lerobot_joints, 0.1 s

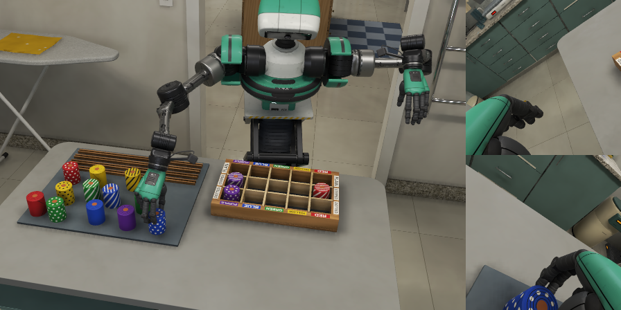R joints 84 44 -62 54 54 -63 28, 719 -421 74, -1 0 -100, 94 -33 -1, 46, tips 15 16 124, 24 76 125, 6 77 125, -9 40 62, -21 39 56. L joints 110 90 -64 119 89 -88 29, 443 363 293, 0 0 -100, -100 0 0, 96, tips 15 12 123, 21 -106 124, 4 -106 125, -13 -107 122, -28 -104 102. Torso joints 188. Base. Camera 1873 -212 1057, -83 1 -55, 0 100 2
{"right_j1.pos": 84.2, "right_j2.pos": 44.2, "right_j3.pos": -61.6, "right_j4.pos": 54.0, "right_j5.pos": 54.0, "right_j6.pos": -62.7, "right_j7.pos": 28.2, "right_grip.pos": 48, "right_thumb_x.pos": 15.2, "right_thumb_y.pos": 15.8, "right_thumb_z.pos": 124.1, "right_index_x.pos": 23.6, "right_index_y.pos": 76.3, "right_index_z.pos": 125.1, "right_middle_x.pos": 5.9, "right_middle_y.pos": 76.5, "right_middle_z.pos": 124.8, "right_ring_x.pos": -9.5, "right_ring_y.pos": 40.0, "right_ring_z.pos": 62.5, "right_little_x.pos": -20.6, "right_little_y.pos": 39.3, "right_little_z.pos": 56.0, "left_j1.pos": 109.9, "left_j2.pos": 89.8, "left_j3.pos": -64.1, "left_j4.pos": 119.3, "left_j5.pos": 88.8, "left_j6.pos": -88.0, "left_j7.pos": 29.4, "left_grip.pos": 100, "left_thumb_x.pos": 15.1, "left_thumb_y.pos": 12.0, "left_thumb_z.pos": 123.1, "left_index_x.pos": 21.1, "left_index_y.pos": -105.7, "left_index_z.pos": 124.2, "left_middle_x.pos": 4.0, "left_middle_y.pos": -106.2, "left_middle_z.pos": 125.3, "left_ring_x.pos": -12.5, "left_ring_y.pos": -106.9, "left_ring_z.pos": 121.6, "left_little_x.pos": -28.1, "left_little_y.pos": -104.4, "left_little_z.pos": 102.2, "t1.pos": 188.0, "forward.pos": 0.0, "left.pos": 0.0, "turn_left.pos": 0.0}

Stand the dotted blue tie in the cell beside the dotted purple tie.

{"right_j1.pos": 85.8, "right_j2.pos": 44.3, "right_j3.pos": -61.1, "right_j4.pos": 54.5, "right_j5.pos": 54.0, "right_j6.pos": -64.8, "right_j7.pos": 27.7, "right_grip.pos": 32, "right_thumb_x.pos": 16.2, "right_thumb_y.pos": 28.0, "right_thumb_z.pos": 122.4, "right_index_x.pos": 22.6, "right_index_y.pos": 68.6, "right_index_z.pos": 124.1, "right_middle_x.pos": 5.9, "right_middle_y.pos": 69.9, "right_middle_z.pos": 123.1, "right_ring_x.pos": -9.5, "right_ring_y.pos": 40.0, "right_ring_z.pos": 59.8, "right_little_x.pos": -20.4, "right_little_y.pos": 39.3, "right_little_z.pos": 54.8, "left_j1.pos": 109.9, "left_j2.pos": 89.9, "left_j3.pos": -64.1, "left_j4.pos": 119.3, "left_j5.pos": 88.8, "left_j6.pos": -87.9, "left_j7.pos": 29.4, "left_grip.pos": 100, "left_thumb_x.pos": 15.1, "left_thumb_y.pos": 12.0, "left_thumb_z.pos": 123.1, "left_index_x.pos": 21.1, "left_index_y.pos": -105.7, "left_index_z.pos": 124.2, "left_middle_x.pos": 4.0, "left_middle_y.pos": -106.2, "left_middle_z.pos": 125.3, "left_ring_x.pos": -12.5, "left_ring_y.pos": -106.9, "left_ring_z.pos": 121.6, "left_little_x.pos": -28.1, "left_little_y.pos": -104.4, "left_little_z.pos": 102.2, "t1.pos": 188.1, "forward.pos": 0.0, "left.pos": 0.0, "turn_left.pos": 0.0}
